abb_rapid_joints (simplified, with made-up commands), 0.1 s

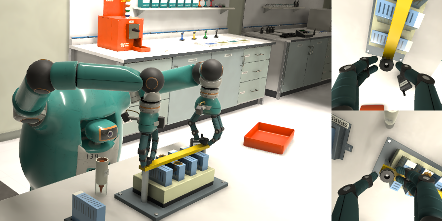R joints 130 52 -100 78 -56 89 107, 512 -132 155, 0 0 -100, -50 87 1, 39, tips 0 -29 145, 12 28 147, -12 27 147. L joints 114 53 -73 79 -72 102 -114, 511 141 155, 0 0 -100, -98 -22 0, 39, tips 0 28 146, 12 -28 146, -12 -27 146. Torso joints 472. Base. Camera 1349 -989 676, -64 71 -30, 72 69 7
T_ROB_R: MoveAbsJ [129.7,52.2,-100.3,77.9,-56.1,89.3,107.5], v10, fine, tool0;
T_ROB_R: g_MoveTo 39.4;
T_ROB_R: Set_thumb [0.0,-28.8,145.1];
T_ROB_R: Set_index [11.5,28.1,146.5];
T_ROB_R: Set_middle [-11.5,27.4,146.8];
T_ROB_L: MoveAbsJ [113.9,52.9,-73.4,79.0,-71.9,102.5,-113.9], v10, fine, tool0;
T_ROB_L: g_MoveTo 38.7;
T_ROB_L: Set_thumb [0.0,28.3,145.6];
T_ROB_L: Set_index [11.5,-27.5,146.5];
T_ROB_L: Set_middle [-11.5,-27.5,146.4];
Set_torso [472.4];
Set_base [0.0,0.0,0.0];

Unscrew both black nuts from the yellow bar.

T_ROB_R: MoveAbsJ [132.3,51.8,-104.8,77.8,-53.1,87.4,132.9], v200, fine, tool0;
T_ROB_R: g_MoveTo 39.6;
T_ROB_R: Set_thumb [0.0,-29.1,145.1];
T_ROB_R: Set_index [11.5,28.6,147.0];
T_ROB_R: Set_middle [-11.5,27.7,146.9];
T_ROB_L: MoveAbsJ [112.6,52.5,-71.1,78.9,-73.2,103.8,-140.5], v100, fine, tool0;
T_ROB_L: g_MoveTo 38.6;
T_ROB_L: Set_thumb [0.0,27.9,145.5];
T_ROB_L: Set_index [11.5,-27.6,145.8];
T_ROB_L: Set_middle [-11.5,-28.4,146.6];
Set_base [0.1,0.0,0.0];
